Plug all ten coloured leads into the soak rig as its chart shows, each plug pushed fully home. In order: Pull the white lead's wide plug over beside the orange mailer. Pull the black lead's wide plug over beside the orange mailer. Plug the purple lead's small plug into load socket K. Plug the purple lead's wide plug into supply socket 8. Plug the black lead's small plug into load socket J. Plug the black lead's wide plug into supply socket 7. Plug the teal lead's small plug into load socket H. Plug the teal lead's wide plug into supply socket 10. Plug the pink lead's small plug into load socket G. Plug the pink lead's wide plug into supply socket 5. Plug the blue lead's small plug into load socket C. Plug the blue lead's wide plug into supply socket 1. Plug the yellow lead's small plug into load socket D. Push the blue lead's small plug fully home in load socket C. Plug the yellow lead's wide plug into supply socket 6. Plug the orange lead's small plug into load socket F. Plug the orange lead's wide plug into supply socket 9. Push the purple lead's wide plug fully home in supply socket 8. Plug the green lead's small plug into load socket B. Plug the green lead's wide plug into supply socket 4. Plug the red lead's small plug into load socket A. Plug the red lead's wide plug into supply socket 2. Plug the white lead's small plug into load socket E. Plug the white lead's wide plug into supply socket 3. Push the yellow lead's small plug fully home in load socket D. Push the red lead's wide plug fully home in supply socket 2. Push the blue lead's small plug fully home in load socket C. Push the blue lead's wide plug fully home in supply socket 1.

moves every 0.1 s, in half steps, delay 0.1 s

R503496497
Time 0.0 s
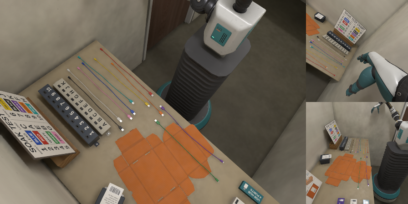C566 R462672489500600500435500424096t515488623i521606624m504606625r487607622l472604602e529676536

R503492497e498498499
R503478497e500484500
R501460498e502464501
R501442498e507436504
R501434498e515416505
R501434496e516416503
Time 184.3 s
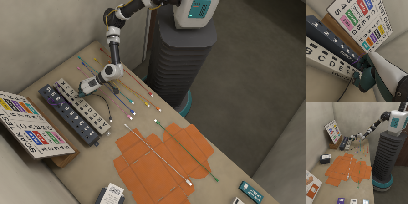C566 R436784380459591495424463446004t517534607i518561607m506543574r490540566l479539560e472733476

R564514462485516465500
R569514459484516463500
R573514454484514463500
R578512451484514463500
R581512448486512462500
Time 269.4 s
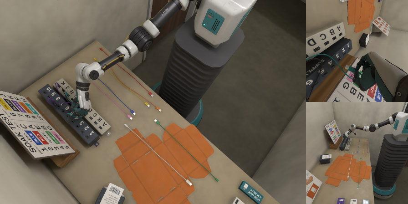C566 R430762345433557452568522430000t517538607i520552609m507545563r490543556l478542551e509715429

R523494499 B504492500
R525494499 B505491500
R528496498 B506491500
R528496496 B506490501
R532496497 B507488501
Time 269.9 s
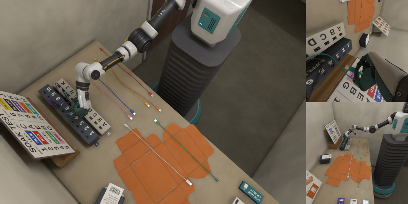C566 R430762345433557452568522430000t517538607i520552609m507545563r490543556l478542551e508721431

R532496497 B507487500
R534498498 B508487500
R537498497 B508487500
R539496495 B508486500
R539496495 B508485500
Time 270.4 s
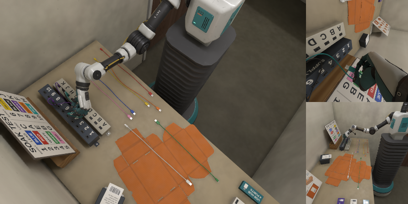C566 R430762345433557452568522430000t517538607i520552609m507545563r490543556l478542551e506728433

R541496496 B509484501
R539496495 B509484501
R539498495 B509485500
R542496494 B509485500
R543496496 B509485500
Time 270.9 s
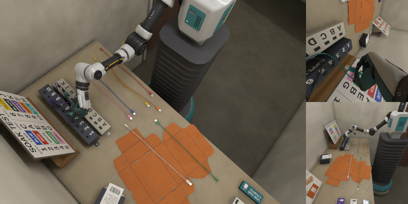C566 R430762346433557452568522430000t517538607i520552609m507545563r490543556l478542551e504733435

R542494494 B509484500
R539496497 B509485500
R537496495 B508485500
R539498495 B508486500
R537496495 B508486501
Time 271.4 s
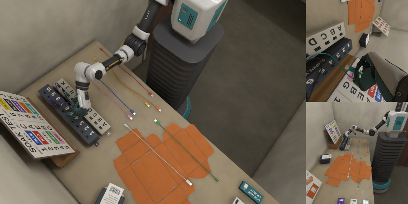C566 R429762346433557452568522430000t517538607i520552609m507545563r490543556l478542551e502737437

R537496497 B508487501
R533498495 B507487500
R532496497 B507488500
R530496497 B506489500
R528496498 B506490500
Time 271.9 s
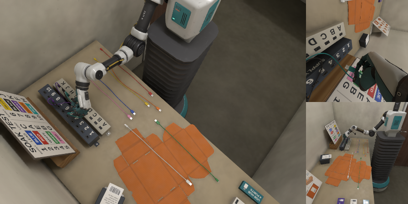C566 R430762346433557452568522430000t517538607i520552609m507545563r490543556l478542551e501739437

R526496496 B505491500
R521496498 B505492500
R520498498 B504493500
R517496499 B503494500
R515498498 B502496500
